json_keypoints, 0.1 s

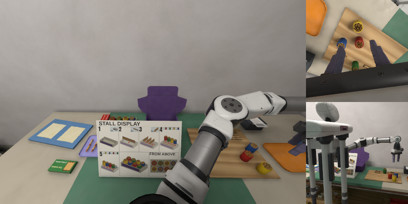R 493 -582 1082, 0 1 -100, -70 72 1, 54. Base. Camera 258 0 1481, 81 0 -58, 0 -100 0
{"arm": {"points": [493.1, -583.6, 1202.3, 518.9, -608.8, 1082.0, 467.2, -555.8, 1082.6]}, "base": [0.0, 0.0, 0.000]}

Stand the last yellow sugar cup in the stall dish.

{"arm": {"points": [492.1, -582.9, 1147.8, 518.1, -608.8, 1027.6, 466.1, -555.4, 1028.0]}, "base": [0.0, 0.1, 0.000]}
